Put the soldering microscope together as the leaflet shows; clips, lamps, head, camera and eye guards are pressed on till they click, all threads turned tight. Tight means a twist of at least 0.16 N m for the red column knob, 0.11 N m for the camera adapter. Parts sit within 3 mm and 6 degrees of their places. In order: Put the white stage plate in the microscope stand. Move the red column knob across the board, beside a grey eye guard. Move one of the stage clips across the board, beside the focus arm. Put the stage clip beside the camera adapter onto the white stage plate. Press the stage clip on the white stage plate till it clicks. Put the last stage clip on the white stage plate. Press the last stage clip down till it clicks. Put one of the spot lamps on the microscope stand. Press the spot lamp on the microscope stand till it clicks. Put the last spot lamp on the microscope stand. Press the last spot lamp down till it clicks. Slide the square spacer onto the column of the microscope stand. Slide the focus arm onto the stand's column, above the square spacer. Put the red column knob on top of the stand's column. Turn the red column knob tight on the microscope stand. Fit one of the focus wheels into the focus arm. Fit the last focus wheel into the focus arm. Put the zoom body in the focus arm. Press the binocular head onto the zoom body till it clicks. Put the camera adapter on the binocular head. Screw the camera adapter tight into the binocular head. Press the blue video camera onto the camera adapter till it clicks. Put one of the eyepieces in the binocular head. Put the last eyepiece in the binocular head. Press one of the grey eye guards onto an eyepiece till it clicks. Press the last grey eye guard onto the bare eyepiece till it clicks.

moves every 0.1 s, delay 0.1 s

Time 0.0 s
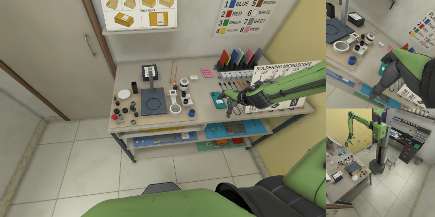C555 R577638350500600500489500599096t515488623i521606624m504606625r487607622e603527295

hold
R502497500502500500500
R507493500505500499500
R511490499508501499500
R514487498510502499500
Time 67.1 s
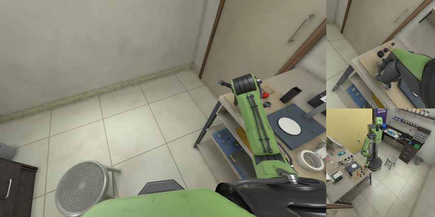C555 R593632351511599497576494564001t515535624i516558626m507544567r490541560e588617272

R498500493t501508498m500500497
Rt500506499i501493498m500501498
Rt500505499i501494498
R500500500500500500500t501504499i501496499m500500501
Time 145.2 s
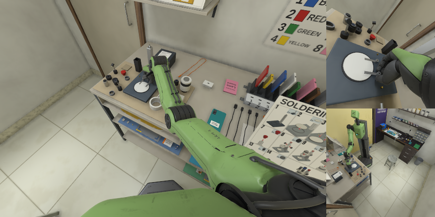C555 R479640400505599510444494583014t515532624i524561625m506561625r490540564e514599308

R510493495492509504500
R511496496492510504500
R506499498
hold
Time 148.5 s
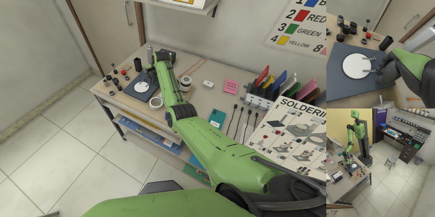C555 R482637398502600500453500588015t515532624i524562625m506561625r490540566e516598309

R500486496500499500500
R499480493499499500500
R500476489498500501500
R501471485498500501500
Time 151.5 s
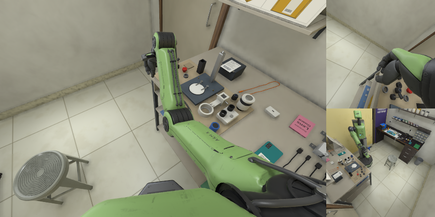C555 R484613383499600494451505587015t515532624i523562625m506561625r490540566e512601306

B500500575
B500500570
B500500564
B500500558
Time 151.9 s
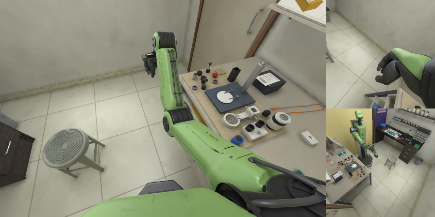C555 R484613383499600494451505587015t515532624i523562625m506561625r490540566e513600306

B500500550
B500500541
R501500500 B500500531
B500500521
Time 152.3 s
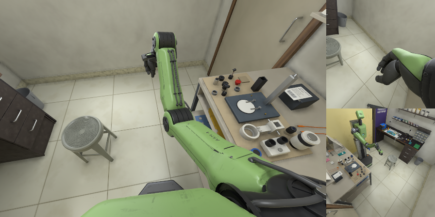C555 R484613383499600494451505587015t515532624i523562625m506561625r490540566e513600306

B500500511
R501499499 B501500503
B505500500
B511500499
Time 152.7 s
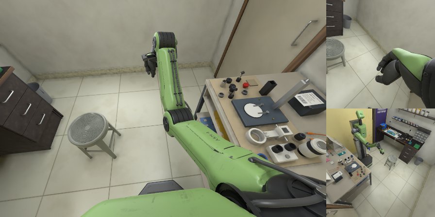C555 R484613383499600495451504587015t515532624i523562625m506561625r490540566e513601307

B517500499
R499502502 B523500500
B528500500
B533500500
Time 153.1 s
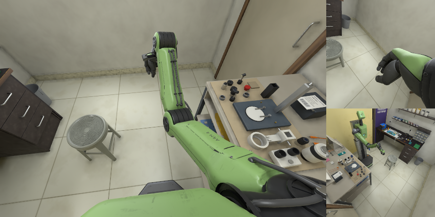C555 R484613383499600495451504587015t515532624i523562625m506561625r490540566e512601308

B538500500
B544500500
B548500500
B552500500
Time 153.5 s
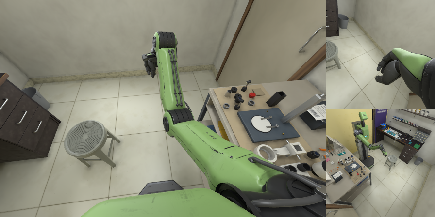C554 R484613384499600495451504587015t515532624i523562625m506561625r490540566e513601306

B557500499
B560500499
B563500500
B566500500
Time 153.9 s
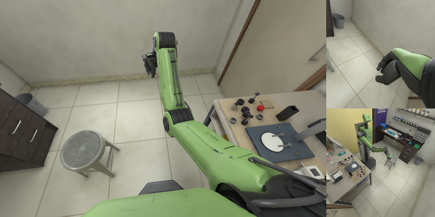C555 R484613383499600495451504587015t515532624i523562625m506561625r490540566e512601309

B569500500
B570500500
B572500500
B573500500
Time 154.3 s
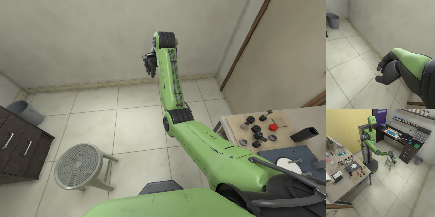C555 R484613383499600495451504587015t515532624i523562625m506561625r490540566e512601310

B574500500
B574500499
B574500499
B573500500
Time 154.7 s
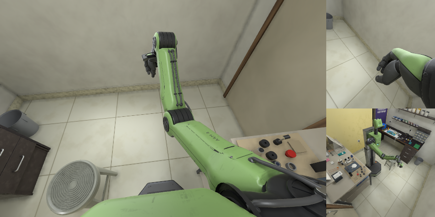C555 R484613383499600494451505587015t515532624i523562625m506561625r490540566e513601306

B571500500
B570500500
B568500500
B566500500
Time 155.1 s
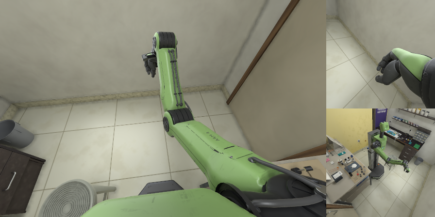C555 R484613383499600494451505587015t515532624i523562625m506561625r490540566e513601306

R500500500 B563500500
B559500500
B555500499
B551500499
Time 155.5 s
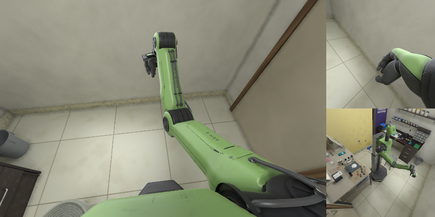C555 R484613383499600494451505587015t515532624i523562625m506561625r490540566e513601306

B547500500
B542500500
B538500500
B533500500
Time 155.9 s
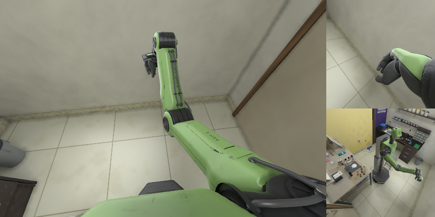C555 R484613383499600494451505587015t515532624i523562625m506561625r490540566e513601305

B527500500
B521500500
B515500500
B510500500
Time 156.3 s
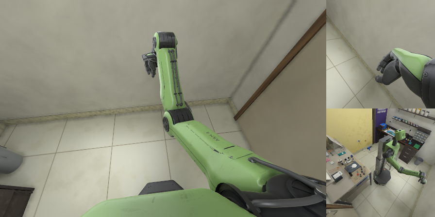C555 R484613383499600494451505587015t515532624i523562625m506561625r490540566e513601305

hold
B501500497
B500500491
B500500483
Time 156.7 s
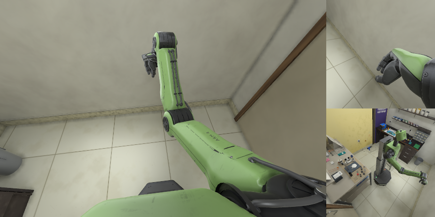C555 R484613383499600494451505587015t515532624i523562625m506561625r490540566e513601306

B499500476
R501500500 B500500470
B500500463
R501500500 B500500457
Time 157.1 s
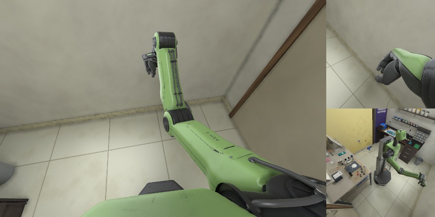C555 R484613383499600495451504587015t515532624i523562625m506561625r490540566e514601306

B500500451
R501500500500500500500 B500500446
B500500440
B500500435
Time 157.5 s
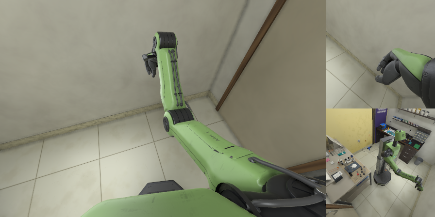C555 R485613383500600495451505587015t515532624i523562625m506561625r490540566e513601306

B500500431
B500500427
B500500424
R501500500 B500500421
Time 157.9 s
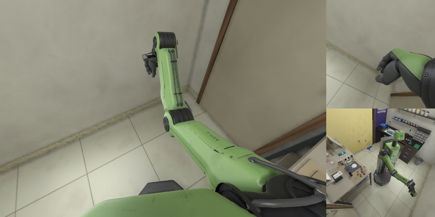C555 R485613383500600494451505587015t515532624i523562625m506561625r490540566e513601306

B500500419
B500500417
B500500416
B500500415
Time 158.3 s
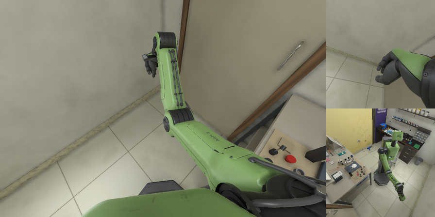C555 R485613383500600495451505587015t515532624i523562625m506561625r490540566e516601305

B500500415
B500500415
B500500418
B500500419
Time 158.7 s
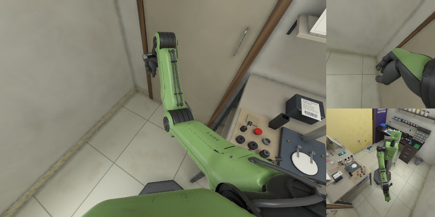C555 R485613383500600495451505587015t515532624i523562625m506561625r490540566e516601305

B500500422
B500500425
B500500429
R500499500 B500500433
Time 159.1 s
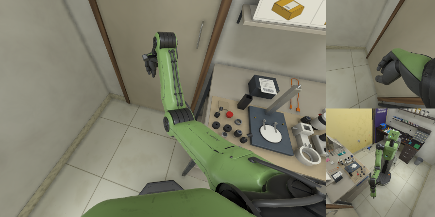C555 R485613383500600495451505587015t515532624i523562625m506561625r490540566e513601306

B500500437
B500500442
R500500500 B500500448
B500500454
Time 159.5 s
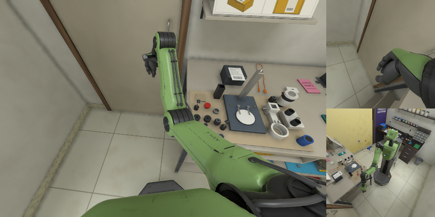C555 R485613383500600495451505587015t515532624i523562625m506561625r490540566e513601306

R499500500 B500500460
B500500466
B500500472
B500500479
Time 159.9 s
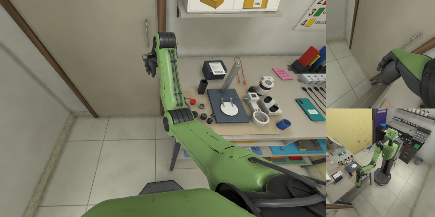C555 R484613383499600495451505587015t515532624i523562625m506561625r490540566e514601306

B500500487
R499500500 B500500494
hold
hold
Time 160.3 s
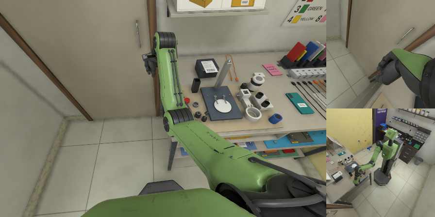C555 R484613383499600495451504587015t515532624i523562625m506561625r490540566e513601306

hold
R508502499500503500500t500498500i500502500m500503500
R517505497499506501500t500490500i500510500m500511500
R525508495499509501500
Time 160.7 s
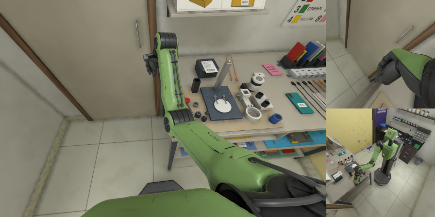C555 R487613383499600494454505588017t515531624i523563625m506563625r490540566e514601306

R532509494499512501500
R539511491499515502500
R545512488499517501500
R547511484499517501500
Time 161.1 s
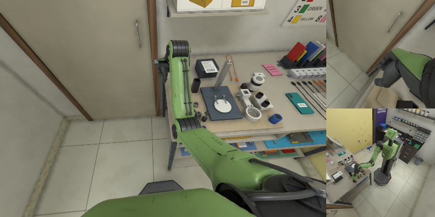C555 R501618380495600494472505596035t515522624i523572625m506572625r490540566e521609302

R547510481500517500500
R546508478501517500500
R545507475501517500500
R544505471501517499500
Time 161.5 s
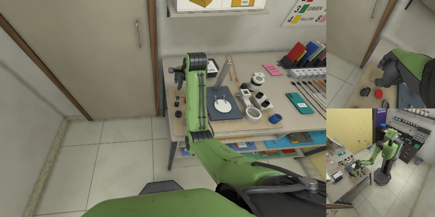C555 R523622370493600497500503600035t515522624i523572625m506572625r490540566e537621293

R543503469502517499500
R540501466502516499500
R536499464503515498500
R533497462504514498500
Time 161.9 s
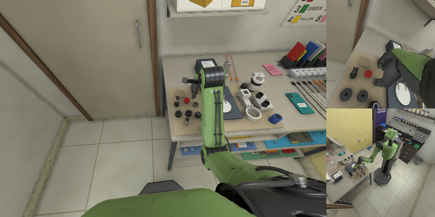C555 R539623357493600502522500598035t515522624i523572625m506572625r490540566e548626284

R529497462504513498500
R523499465504510499500
R517503470504508499500
R511508479503505499500
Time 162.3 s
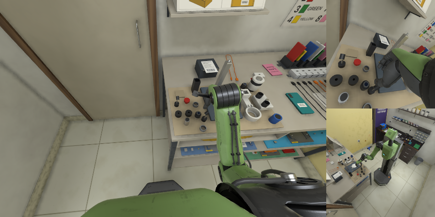C555 R550622342496599510538493592035t515522624i523572625m506572625r490540566e562630271

R506511487502502500500
R503508494
R501503498501500500500
hold
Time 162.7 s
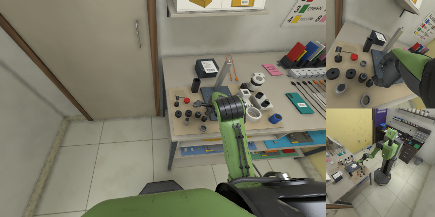C555 R553625337496599513541489590035t515522624i523572625m506572625r490540566e569631260

hold
R500512500499499500500
R499525500499497500500
R499530499499496500500
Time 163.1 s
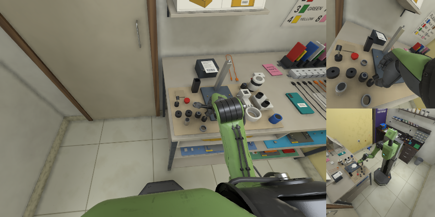C555 R553631337496599513539490591035t515522624i523572625m506572625r490540566e570632256

R499528499500497500500
R499524500500497500500
R499520500
R500516500500498500500
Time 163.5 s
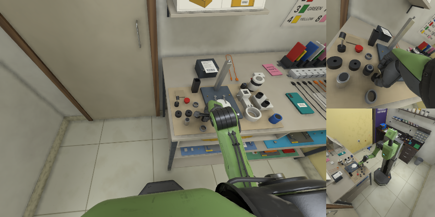C555 R552641337496599512535491593035t515522624i523572625m506572625r490540566e570633248

R500512500
R500509500501499500500
R500506500
R500503500
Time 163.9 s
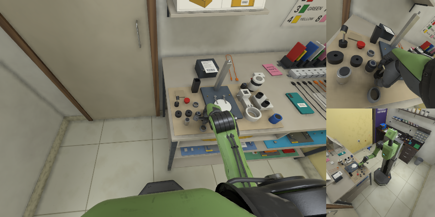C555 R553645337495599512534490594035t515522624i523572625m506572625r490540566e570633246

R499501500500500500500
hold
hold
Rt500505500i500496500m500497500
Ri500495500m500496500
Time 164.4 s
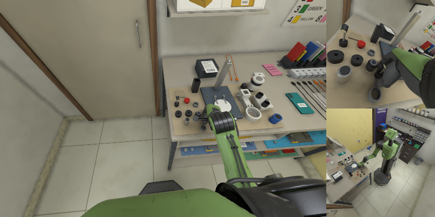C555 R552646337495599512534490594035t515522624i523572625m506572625r490540566e570633245

Rt500505500
Rt500504500i500495500m500496500
Rt500504500i500495500m500496500
Rt500504500i500495500m500496500
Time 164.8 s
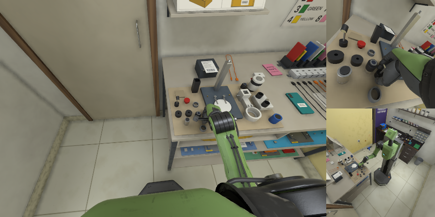C555 R552646337495599512534490594024t515528624i523566625m506567625r490540566e570633245

Rt500499500i500499500m500496501
Rm500496501
Rt500502499i500498499m500501500
Rt501511497i500494498m500498498r500500499
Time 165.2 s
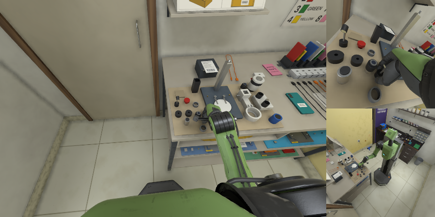C555 R552646337495599512534490594022t515527625i524564626m506564626r490540566e570633245

Rt502517496i499492498m500496497r500500497
Rm500494497
Rt501513497m500494498r500500497
Rr500500497
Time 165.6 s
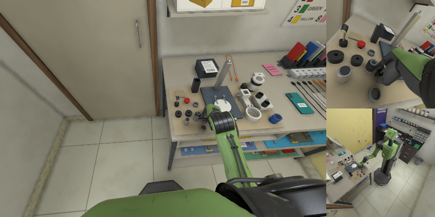C555 R552646337495599512534490594018t515531624i524563625m506564625r490540563e570633245

Ri499493498
Rt502513496r500500497
hold
R500499500t502514496i499492498m500493498r500501497
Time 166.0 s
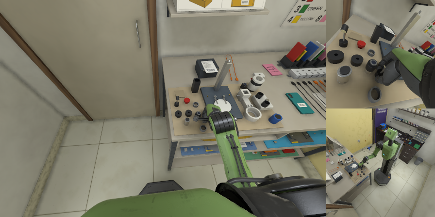C555 R552646337495599512534490594018t515531624i524562625m506564625r490540559e570633245

R500494500m500493497
R500488500500501500500t502515495r500501498
R500481500500502500500i498492497r500501498
R499474500500503500500t502516495
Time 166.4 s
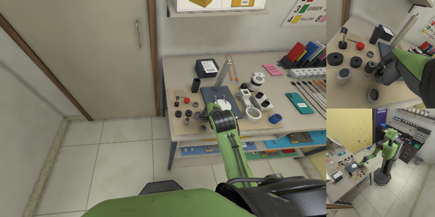C555 R552642337495599512535490593017t515531624i524562625m507564625r490541557e570633246

R497467502499503500500m499493497r500501499
R491464505499502501500t503517495i498492497r500501499
R477470511498497503500
R465478517498491504500i499491497m500493497
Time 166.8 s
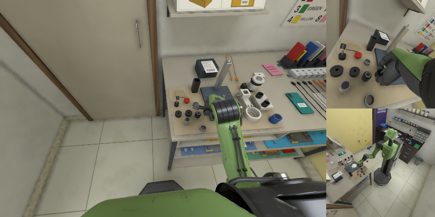C555 R549629338494599512537491592017t515531624i523562625m506564624r490543556e567632257

R458480519498488505500t502518494i499490497m500492497
R457480517498486505500
R458480516498485504500
R460483515498486503500
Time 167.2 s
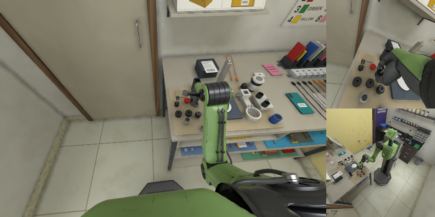C555 R529619347485599506517497598017t515531624i524562625m506564624r490543555e543630277

R464495517494486502500
R467509520491486500500
R469514519490486499500
R469514517490486499500
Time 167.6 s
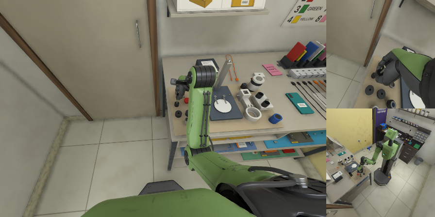C555 R516620353485599493499507600017t515531624i524562625m506564625r490543555e532626284

R469512513490486499500
R468510510491486499500
R471508508493487499500
R474506506494488499500
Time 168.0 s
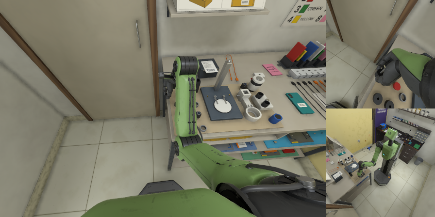C555 R502625358491596474476523594017t515531624i524562625m506564625r490543555e521618292

R479504503495490500500
R484503501497493500500
R492501500499496500500
R497500500
